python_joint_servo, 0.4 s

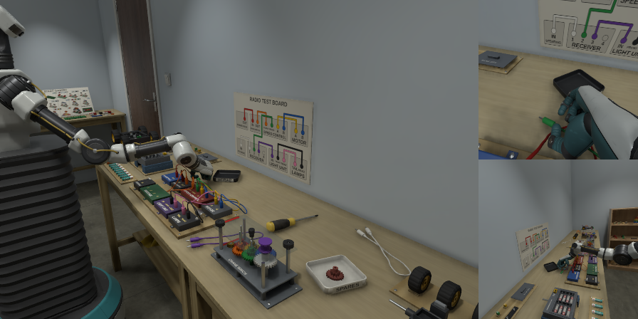R joints 40 25 56 53 -62 -4, 628 -358 18, 5 51 -86, 99 -11 0, 8, tips 18 31 107, 18 63 108, 6 43 74, -10 40 66, -21 39 59. Torso joints 341. Base. Camera 23 -1568 533, 53 79 -31, 82 -57 -3
arm.servo_j([0.693, 0.440, 0.981, 0.928, -1.085, -0.067])
arm.gripper.move(0.008)
arm.move_thumb(0.018, 0.031, 0.107)
arm.move_index(0.018, 0.063, 0.108)
arm.move_middle(0.006, 0.043, 0.074)
arm.move_ring(-0.010, 0.040, 0.066)
arm.move_little(-0.021, 0.039, 0.059)
torso.move(0.341)
base.move(0.000, 0.000, 0.000)

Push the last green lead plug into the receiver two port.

arm.servo_j([0.690, 0.410, 0.941, 0.917, -1.047, -0.103])
arm.move_thumb(0.018, 0.030, 0.106)
arm.move_middle(0.006, 0.044, 0.075)
arm.move_little(-0.021, 0.040, 0.059)
